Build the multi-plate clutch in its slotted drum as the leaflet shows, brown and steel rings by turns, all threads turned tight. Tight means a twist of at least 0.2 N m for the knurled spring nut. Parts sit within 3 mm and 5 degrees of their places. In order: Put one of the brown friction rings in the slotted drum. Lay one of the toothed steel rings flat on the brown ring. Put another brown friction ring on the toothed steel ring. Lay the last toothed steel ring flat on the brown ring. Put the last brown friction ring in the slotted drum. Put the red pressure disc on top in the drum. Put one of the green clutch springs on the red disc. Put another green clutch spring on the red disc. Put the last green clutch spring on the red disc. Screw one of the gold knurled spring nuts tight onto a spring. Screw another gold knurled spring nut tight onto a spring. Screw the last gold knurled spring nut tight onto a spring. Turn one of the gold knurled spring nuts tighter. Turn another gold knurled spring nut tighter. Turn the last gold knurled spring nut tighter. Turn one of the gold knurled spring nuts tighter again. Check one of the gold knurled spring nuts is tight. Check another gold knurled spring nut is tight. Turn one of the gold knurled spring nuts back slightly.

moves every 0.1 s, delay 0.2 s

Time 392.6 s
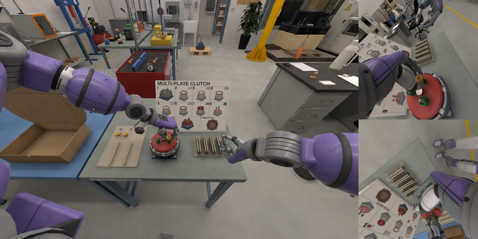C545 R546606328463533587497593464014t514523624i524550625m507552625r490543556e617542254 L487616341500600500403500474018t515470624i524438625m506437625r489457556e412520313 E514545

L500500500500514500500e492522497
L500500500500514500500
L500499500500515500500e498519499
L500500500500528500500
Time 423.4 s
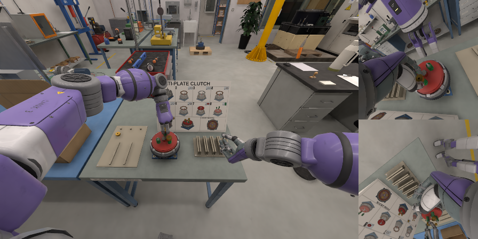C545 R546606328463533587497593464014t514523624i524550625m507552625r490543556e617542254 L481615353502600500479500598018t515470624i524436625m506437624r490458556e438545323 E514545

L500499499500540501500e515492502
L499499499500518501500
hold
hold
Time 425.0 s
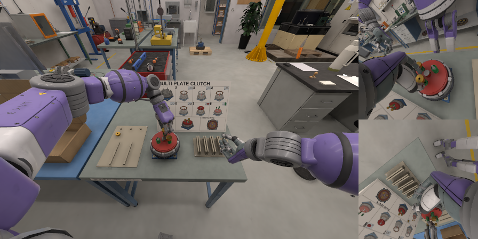C545 R546606328463532587497593464014t514523624i524550625m507552625r490543556e617542254 L481615353499600500429499570026t516474624i524433625m506434624r490458556e424544319 E514545

L499500499500452499500
L500499499501461499500e481480488
L500500500501466500500t500501500i500499500m500499500r500501503
L500499500501470500500r500501505e497475498
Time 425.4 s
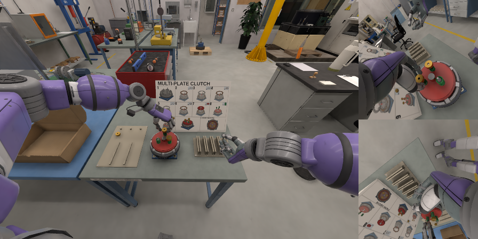C545 R546606328463533587497593464014t514523624i524550625m507552625r490543556e617542254 L481615353499600499400499499025t516474624i524434625m506434624r490458556e407540310 E514545

L500500499500472499500t499501500m500499501r500501505
L500499498500474499500i500499500r500501505
L500500498499475500500m501499500r500501505
L500500500500475500500
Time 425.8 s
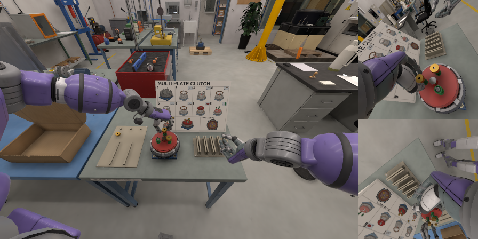C545 R546606328463533587497593464014t514523624i524550625m507552625r490543556e617542254 L481615353499600500410500456027t516474624i524433625m506433625r490459560e404531309 E514545

L500501501500469500500m500499500e498515498
L500500501500460500500r500500501
L501499501501454500500
L501500501501447500500e523516516
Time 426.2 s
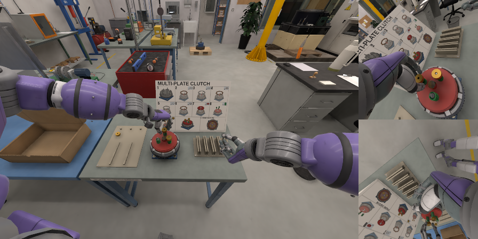C545 R546606328463533587497593464014t514523624i524550625m507552625r490543556e617542254 L481615352499600499433499426027t515474624i524432625m506432625r490460565e403534308 E514545

L501500501501442500500
L501499501501441500500e543512525
L500500500500441501500
L500500500499441501500
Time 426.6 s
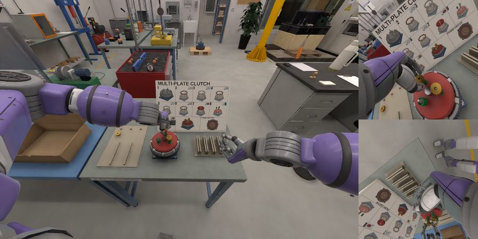C545 R546606328463533587497593464014t514523624i524550625m507552625r490543556e617542254 L481615353501600500499500400028t515474624i524432625m506432625r490460566e411540313 E514545

L501501498499447501500e542514514
L501501498499468502500
hold
hold
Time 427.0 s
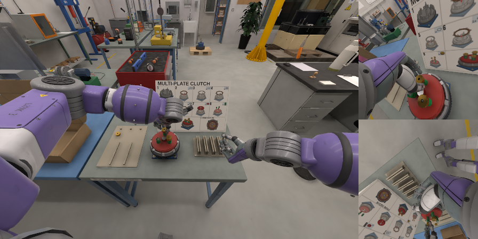C545 R546606328463533587497593464014t514523624i524550625m507552625r490543556e617542254 L481615353501600500571499429028t515475624i524432625m506432625r490460566e427546320 E514545

hold
Lt500496500i500503500m500504500
L500500501500501500500t500495500i500504500m500505500
Li500504500m500505500
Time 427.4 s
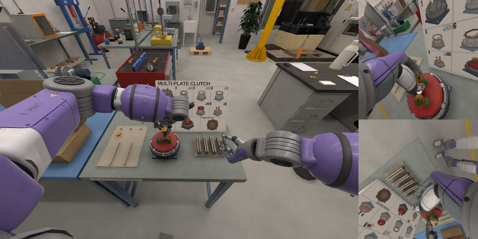C545 R546606328463533587497593464014t514523624i524550625m507552625r490543556e617542254 L481615353500600500578500437028t515475624i524432625m506432625r490460566e431547321 E514545

Lt500501500i500504500m500502500
L500500500500501500500t500499500i499500500m500501500
L500500500500505500500t501491498i499503499m500504498r500500499
L500500500500523499500t502483495i499506498m500507497r500500497
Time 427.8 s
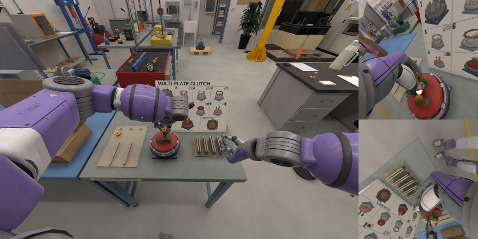C545 R546606328463533587497593464014t514523624i524550625m507552625r490543556e617542254 L481615353500600500577500436022t515473625i524436625m506436626r490460566e430547321 E514545

L500500500500543499500t502479493i499509497m500509496
L499499500500554500500r500500497e459484485
L500499500500557500500i498509498m500509497r500500497
L500499501500558500500t500481494e457485477
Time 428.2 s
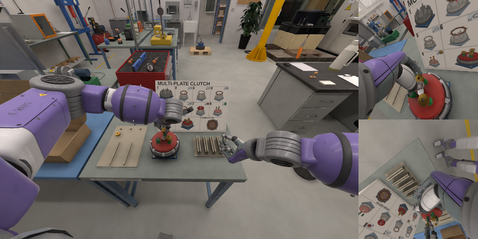C545 R546606328463532587497593464014t514523624i524550625m507552625r490543556e617542254 L481615353500600499554499416019t516470624i524437625m506437625r490460563e423545319 E514545

L500499500500559499500r500500497
L500500500500556499500i499509497e471485481
L500500500500551499500t499481494r500499497e484479489
L500500500500543499500
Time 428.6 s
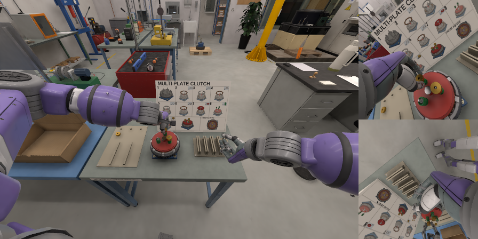C545 R546606328463532587497593464014t514523624i524550625m507552625r490543556e617542254 L481615353499600499476499403018t516470624i523437625m506437625r490460560e407539311 E514545

L500499500500533499500
L501500500500525499500m500509496r500499499e509479506
L500500500500522500500e510484507
L500499501500521500500e504499503
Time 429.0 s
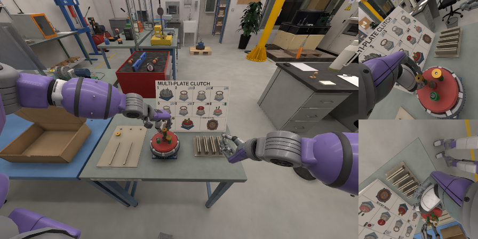C545 R546606328463533587497593464014t514523624i524550625m507552625r490543556e617542254 L481615353500600500424500435018t515470624i524437625m506437625r490459557e404531308 E514545

L500500501500524500500r500498499
L500500501500528500500
L500500500500532500500
L500499500499534500500
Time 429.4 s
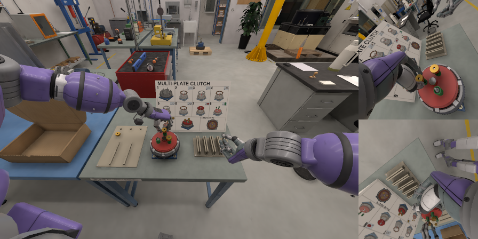C545 R546606328463532587497593464014t514523624i524550625m507552625r490543556e617542254 L481615353500600500407500462018t515470624i524437625m506437625r490458556e405529310 E514545

L501499500499542500500
L501500500500552500500
L501499500500558499500e543513523
L501499500500559500500
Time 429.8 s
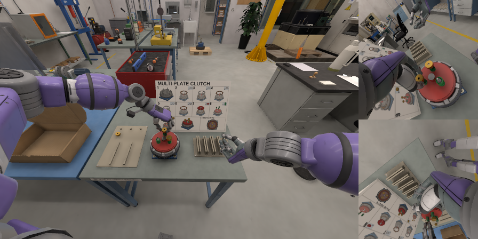C545 R546606328463533587497593464014t514523624i524550625m507552625r490543556e617542254 L481615353499600500401499511018t515470624i524437625m506437625r490456555e409539312 E514545

L501499500500560501500
L501499499500559501500e556503518
L501499499499559501500
L501499499500559501500
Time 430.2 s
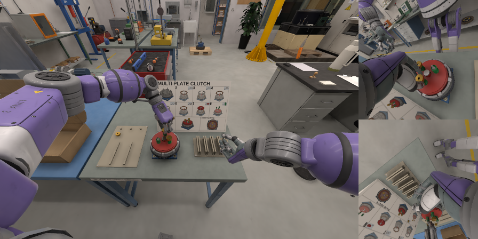C545 R546606328463533587497593464014t514523624i524550625m507552625r490543556e617542254 L481615353501600501441500581018t516470624i524437625m506437625r490456555e427543321 E514545

L501499499500559502500e538495505
L500499499500557502500
L500499499500540502500
L500499499500518501500
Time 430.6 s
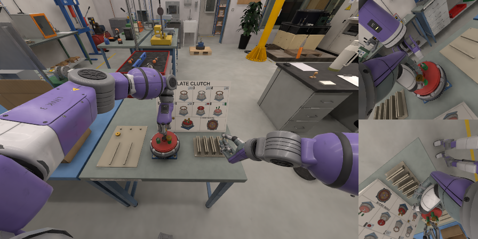C545 R546606328463533587497593464014t514523624i524550625m507552625r490543556e617542254 L481615353502600500520500598018t516470624i524437625m506437625r490456555e446543324 E514545

hold
hold
Lt498484495i499507498m500507497
L500500499500496501500t499493498i499503499m500503499
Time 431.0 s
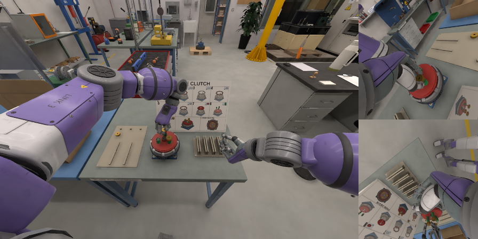C545 R546606328463533587497593464014t514523624i524550625m507552625r490543556e617542254 L481615353501600499553500585018t516470624i524437625m506437625r490456555e450542325 E514545

L499500499500476501500t500501500i500499500m500499500e495502499
L499500499500455501500t500501500i500499500m500499500
L499500499500443501500t500501500i500498500m500498500
L499500500500441501500t500501500i500498500m500498500e461503495
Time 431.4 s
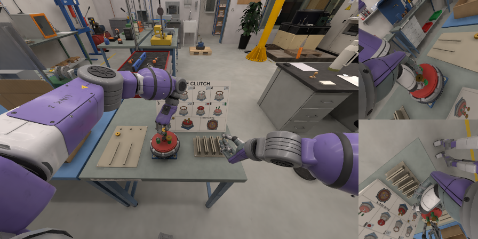C545 R546606328463533587497593464014t514523624i524550625m507552625r490543556e617542254 L481615353501600500543500591020t516471624i524436625m506436625r490456555e449542325 E514545

L499500500500442500500t501502500i500497500m500497500
L499500500500442500500i500498500e447497487
L499499499500441500500
L499499499500442500500r500502503e446492478
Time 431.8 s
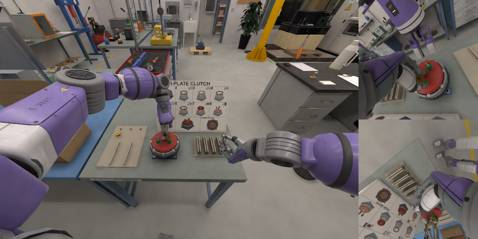C545 R546606328463533587497593464014t514523624i524550625m507552625r490543556e617542254 L481615353500600500464500593025t515474624i524433625m506434625r490456555e435544323 E514545

L499500499500441499500t499500500r500503506
L499500499500443499500m500499500r500503507e458486476
L499500499500452499500r500501506
L500499500501461499500r500500504
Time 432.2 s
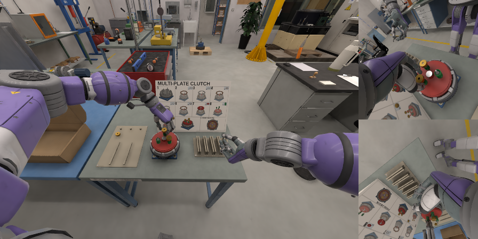C545 R546606328463532587497593464014t514523624i524550625m507552625r490543556e617542254 L481615353499600500406499535027t516475624i524432625m506433625r490458559e414541315 E514545

L500500499501467500500r500500503e492477495
L500499500500469499500
L500499499500472499500e500479500
L500500498500475500500
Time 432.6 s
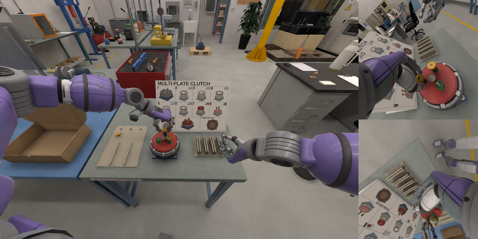C545 R546606328463533587497593464014t514523624i524550625m507552625r490543556e617542254 L481616353499600500403499476028t515475624i524432625m506432625r490460565e405534310 E514545

L501500499500476500500
L501499501500477500500
L500501500500471500500
L500500500500461500500
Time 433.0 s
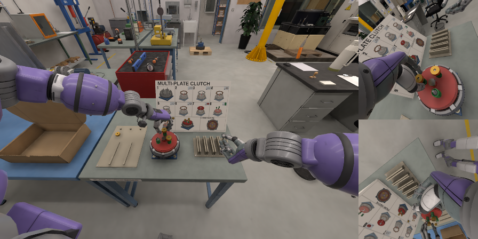C545 R546606328463533587497593464014t514523624i524550625m507552625r490543556e617542254 L481615352500600500418499442028t515475624i524432625m506432625r490460566e404528309 E514545

L500499501501453500500e509518506
L501499502501446500500
L501499502501443500500e533513521
L500501500500441500500
